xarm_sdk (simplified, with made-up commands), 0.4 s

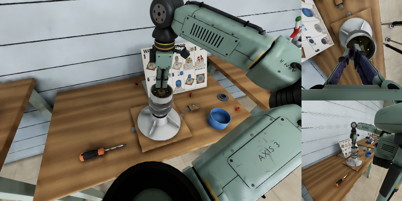R 634 -28 266, 0 0 -100, -100 -1 0, 10. Base. Head 2 49. Camera 234 2 607, 66 2 -75, 3 -100 0
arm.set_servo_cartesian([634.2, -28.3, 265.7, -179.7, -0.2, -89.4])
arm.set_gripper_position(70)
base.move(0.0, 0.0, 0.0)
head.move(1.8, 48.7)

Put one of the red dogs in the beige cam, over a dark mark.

arm.set_servo_cartesian([635.2, -28.1, 263.7, -179.7, -0.2, -89.4])
arm.set_gripper_position(52)
base.move(0.1, -0.2, 0.0)
